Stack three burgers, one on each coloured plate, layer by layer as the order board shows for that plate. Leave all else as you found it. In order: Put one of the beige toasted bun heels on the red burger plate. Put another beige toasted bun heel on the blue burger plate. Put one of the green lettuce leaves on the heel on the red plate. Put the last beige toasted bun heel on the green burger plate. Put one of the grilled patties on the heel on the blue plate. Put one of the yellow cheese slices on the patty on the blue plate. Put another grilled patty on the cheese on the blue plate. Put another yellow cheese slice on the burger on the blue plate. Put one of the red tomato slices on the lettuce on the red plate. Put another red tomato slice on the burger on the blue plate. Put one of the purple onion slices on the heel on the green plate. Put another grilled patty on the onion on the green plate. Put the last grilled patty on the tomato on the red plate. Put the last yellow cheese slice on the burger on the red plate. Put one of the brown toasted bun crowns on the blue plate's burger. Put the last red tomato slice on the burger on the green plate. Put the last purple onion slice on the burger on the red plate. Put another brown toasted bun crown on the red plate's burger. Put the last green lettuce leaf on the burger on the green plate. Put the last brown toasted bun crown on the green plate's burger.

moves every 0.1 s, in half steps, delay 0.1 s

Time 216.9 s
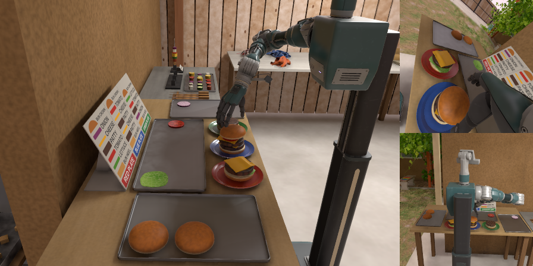C526 R540629541500600500439500421096t515482620i521611621m504612622r487612619l472608599e581567637

hold
hold
Rt500501501i499499501m500493501r500499500
Rt500502502i497498502m500472498r500478502l501492505
Rt500505502i495496502m501442477r501445490l503462508
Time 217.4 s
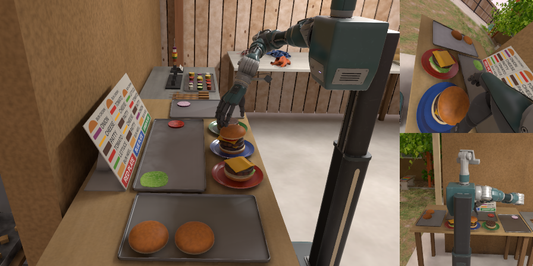C526 R540629541500600500439500421096t515482621i520611622m504600623r487606620l472608600e581566637

Rt500505502i495495502m502446460r502434459l506435488
Rm502467458r502457450l506443460
Rt500502501i499498501r501485466l501472458
Rr501498485l502495476
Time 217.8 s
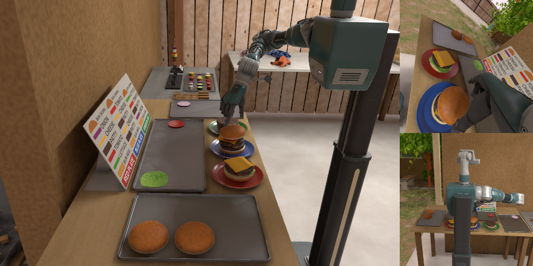C526 R540629541500600500439500421073t515487623i515606623m506545577r489540573l477538569e581566637

Rm500499497r501500494l502500493
R500500500t500503501i500498501l501500496
R484500516500506500500t500505501i500496501r500500498
R467500534500512500500r500500499l500501498
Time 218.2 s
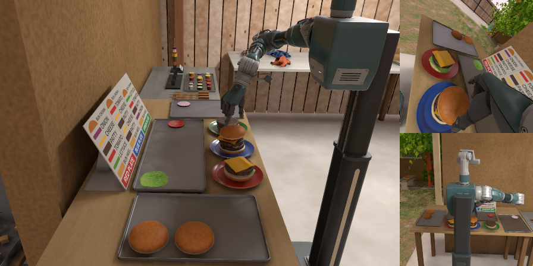C526 R538629543500600500437500422065t515491624i515601625m506544575r490540566l479539560e582566637

R447502550500516500500t500505501i500496501
R434502563500518500500t500505501i500498500m500500499l500500499
R426504570500518500500t500513502i500492501m500500497r500500498l500500498
R424504570500520500500t499500500i500503499m501500500r499500500l501500500
